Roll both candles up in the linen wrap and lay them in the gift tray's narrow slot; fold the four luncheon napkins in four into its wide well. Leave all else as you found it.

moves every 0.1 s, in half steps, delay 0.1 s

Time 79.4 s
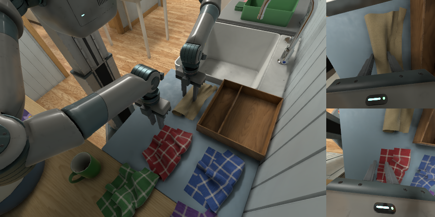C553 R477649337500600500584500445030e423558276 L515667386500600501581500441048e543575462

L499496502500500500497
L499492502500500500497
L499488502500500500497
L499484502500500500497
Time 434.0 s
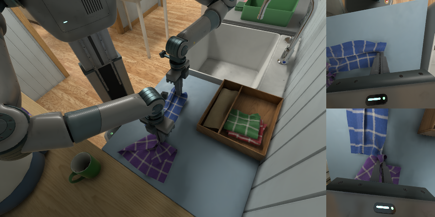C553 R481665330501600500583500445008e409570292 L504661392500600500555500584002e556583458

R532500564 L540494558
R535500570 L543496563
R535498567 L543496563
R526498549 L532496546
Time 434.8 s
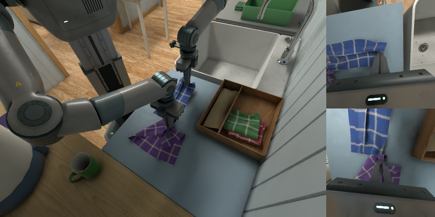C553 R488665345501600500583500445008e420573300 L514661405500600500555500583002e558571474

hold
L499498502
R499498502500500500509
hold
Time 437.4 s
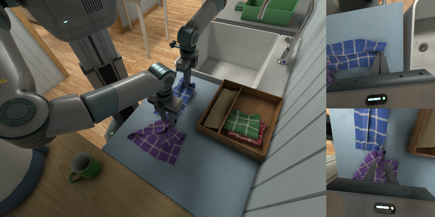C553 R488653342500600501583500445030e418565295 L514661405500600500555500583002e558571474

R483480462
R481482452
R476484442
R472484434
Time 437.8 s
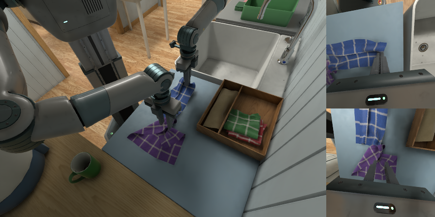C553 R485650335500600500583500445030e413562291 L514661405500600500555500583002e558571474

R469484423
R465486415
R463488408
R460490399
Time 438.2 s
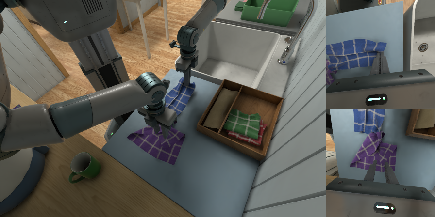C553 R480647322500600501583500445030e404559285 L514661405500600500555500583002e558571474

R458490392
R455492384
R454494379
R449496372
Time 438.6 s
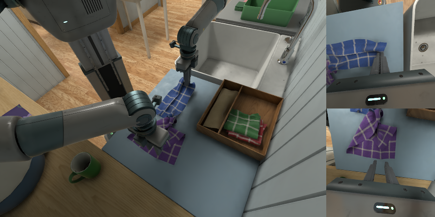C553 R474646304500600501583500445030e393556280 L514661405500600500555500583002e558571474

R453496377
R465496415
R481496457
R494498489
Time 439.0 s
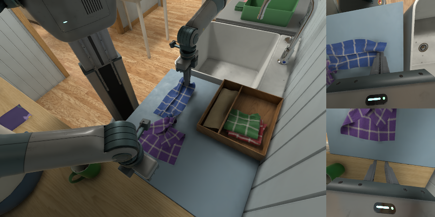C553 R467646285500600501583500445030e385554278 L514661405500600500555500583002e558571474

hold
hold
L497494500
L492478493
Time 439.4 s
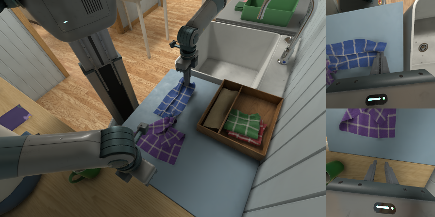C553 R467646285500600501583500445030e385554278 L514661405500600500555500583002e558571474

L489458488
L484446478
L480442475501500498500
L475442468507502495500e509516434
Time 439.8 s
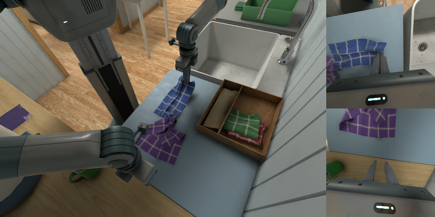C553 R467646285500600500583500445030e385554278 L512654403500600500555500584002e559571471

Re503494500 L470444461512502492500e507528403
L468448454516500490500
L464456450518500489500
L462468449519500487500e488536355
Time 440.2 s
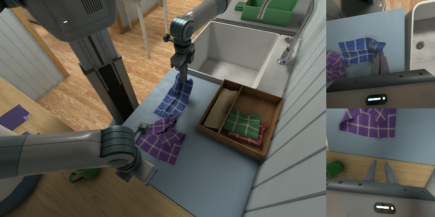C553 R467646285500600500583500445030e385553278 L508645396504600506555493583002e559576454

L462478449520500486500e484522347
L463486447522500484500e483506342
L463490447523500486500e477494343
L461496448523500486500e473482345
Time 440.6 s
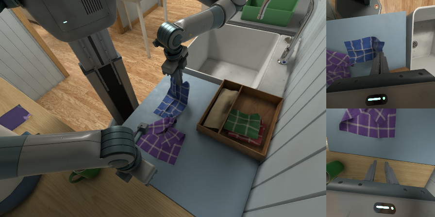C553 R467646285500600500583500445030e385553278 L502642387512598518554479581002e556579428

L461504448522500484500e469474349
L462512449520500486500e462464354
L462518449520500486500e457460360
L465522452519500487500e451464373
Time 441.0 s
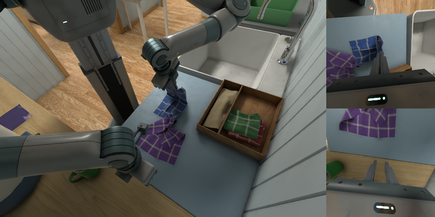C553 R466646284500600501583500445030e385553278 L495643378520593530552464578002e550574402

L465528454518500489500e445470386
L468536457518500489500e443472395
L472538462515500489500e440472404
L481528473509500492500e457476431
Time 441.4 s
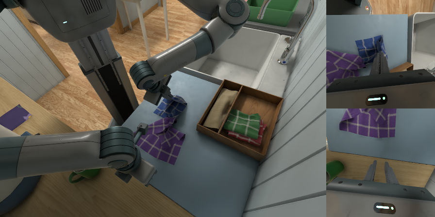C553 R466646284500600501583500445030e385553278 L490648370527587541548451573002e540569384

L490514487
hold
hold
L502498504500500500500
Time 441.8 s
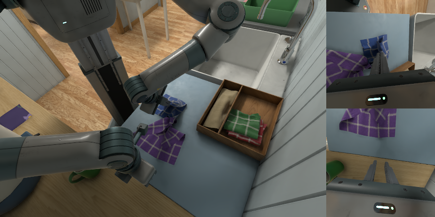C553 R466646284500600501583500445030e385553278 L488651367529585543547448571002e538567379

hold
hold
L491514489504500498500e480496477
L484530481505500497500e462496459
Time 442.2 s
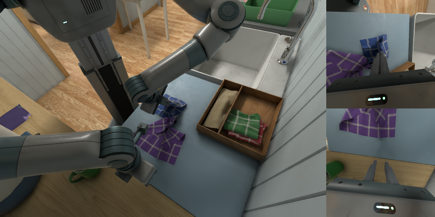C553 R466646284500600501583500445030e385553278 L488651367529585543547448571002e537567379

L481540476508500494500e451502453
L483538480507500495500
L487532484504500495500
L491528492501500498500
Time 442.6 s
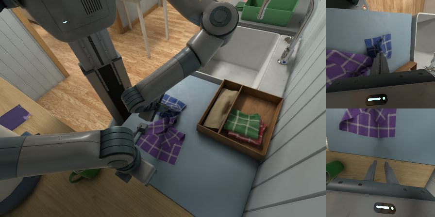C553 R466646284500600501583500445030e385553278 L486658363532582547545443569002e530568372

L495524496
L497522500
L499520502
L500520506
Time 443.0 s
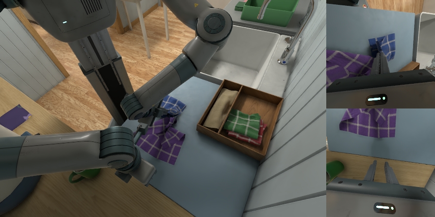C553 R466646284500600501583500445030e385553278 L485662362532582548545443568002e528571372

hold
L502506504
hold
hold
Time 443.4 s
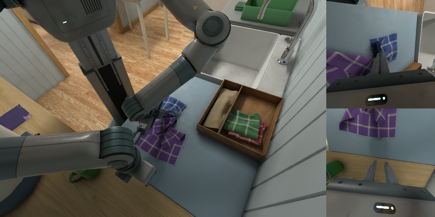C553 R466646284500600501583500445030e385553278 L485664363532582548545443568002e528572372

L500498503
hold
hold
hold
L503498503
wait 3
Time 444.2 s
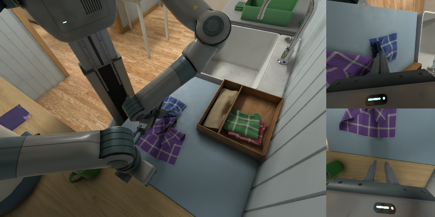C553 R466646284500600501583500445030e385553278 L485664363532582548545443568002e528572373

L500496506500500500510
L502494507500500500508
L503494508
L503494508500500500503
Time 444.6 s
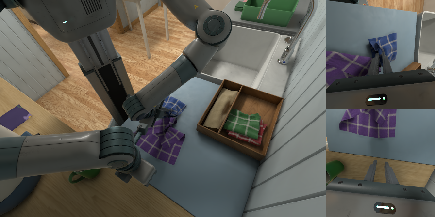C553 R466646284500600501583500445030e385553278 L486664363532582548545443568010e529572373

hold
L503496505500500500506
L502496504
L502496504
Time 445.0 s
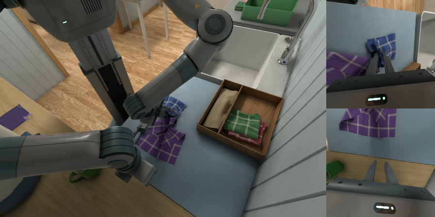C553 R466646284500600501583500445030e385553278 L486663364532582548545443568019e529571373

hold
hold
L497492497
L492484493
L487474484
